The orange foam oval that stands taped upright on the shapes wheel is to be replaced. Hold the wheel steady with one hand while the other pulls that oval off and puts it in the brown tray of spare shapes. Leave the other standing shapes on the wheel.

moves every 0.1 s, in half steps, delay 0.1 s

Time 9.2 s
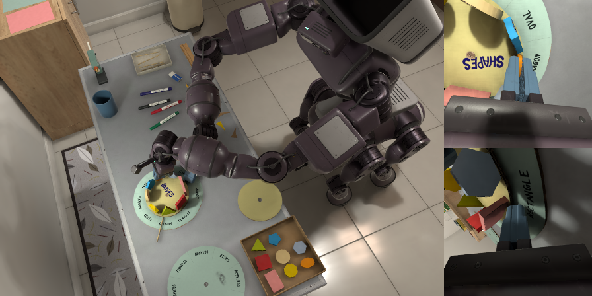C558 R450811404462570440538572559000e469768518 L424805404469594485456500590003e522769392

L502490499
L503484501
L503480501
L501474502
L500474500
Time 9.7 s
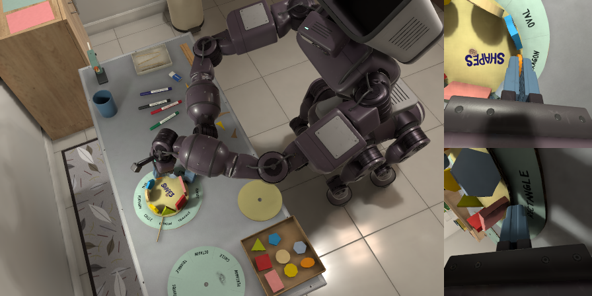C558 R450811404462570440538572559000e469768518 L425802405469594485456500590003e522768391

L499484498
hold
hold
hold
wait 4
L506472492
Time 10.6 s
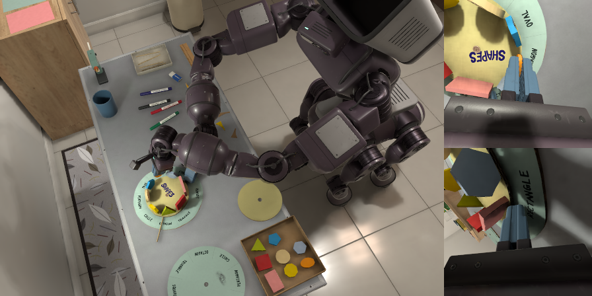C558 R450811404462570440538572559000e469768518 L425799405469594485456500590003e522766391

L517442483e510468473
L542430462497502499500
L565446445494504496500
L584468432490506491500
R500508500502500499500 L592480431485508488500
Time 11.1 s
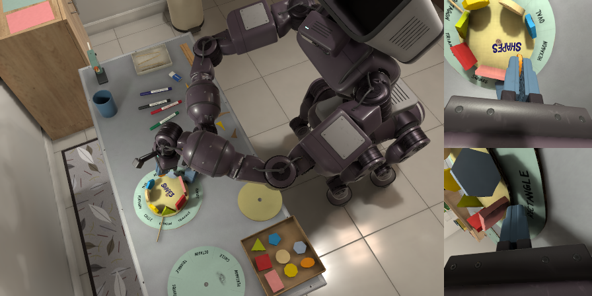C558 R450811404462570440538572559000e469767518 L433787398470594483457503590003e527761381

L599490433480508486500
L602494434479510484500
L603498438479510482500
L604500440479510482500
L605504443477510483500
